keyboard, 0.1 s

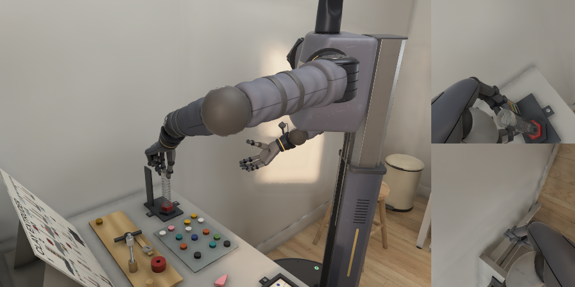R 125 542 1222, -97 -11 -22, -17 95 27, 96, tips 15 -12 123, 21 106 124, 4 106 125, -13 107 122, -28 104 102. L -162 484 931, 0 100 -1, 65 -1 -76, 21, tips 16 -30 124, 24 -66 125, 6 -65 124, -9 -41 57, -21 -41 52. Base. Camera 638, 0 38 93, 100 0 0

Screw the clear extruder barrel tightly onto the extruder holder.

L> a1 e6 x15
